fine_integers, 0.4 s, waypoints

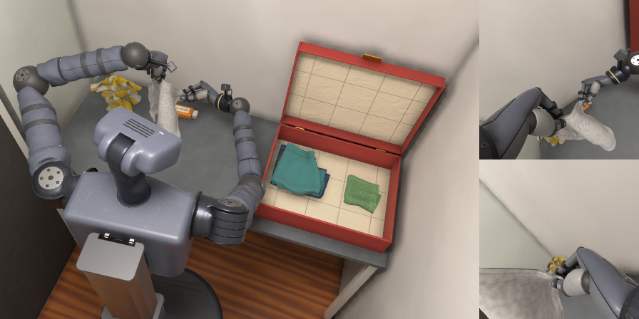R 633 53 217, -33 91 -26, 94 34 0, 0, tips 15 39 125, 21 52 126, 5 51 125, -12 47 122, -28 49 109. L 554 103 372, 1 0 -100, -99 10 -1, 0, tips 14 -40 125, 20 -52 126, 4 -54 126, -13 -47 122, -27 -49 110. Base. Camera -425 -290 1484, 55 6 -83, 20 -98 7
63287,5258,21682,-11024,-15768,-8479,0,1507,3889,12522,2074,5207,12614,488,5086,12504,-1224,4679,12153,-2805,4860,10942,55353,10332,37183,-20972,23296,-68,0,1419,-4014,12486,2039,-5186,12606,390,-5362,12594,-1258,-4708,12205,-2709,-4900,10958,0,0,0

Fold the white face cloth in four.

63278,4624,21733,-11236,-15942,-8442,0,1890,7490,10670,1911,3030,11589,505,4285,12063,-1223,4743,12150,-2796,4856,10942,55544,10248,37074,-20923,23446,-128,0,1921,-7467,10758,1902,-3107,11663,457,-4332,12107,-1252,-4755,12190,-2747,-4943,10955,0,0,2
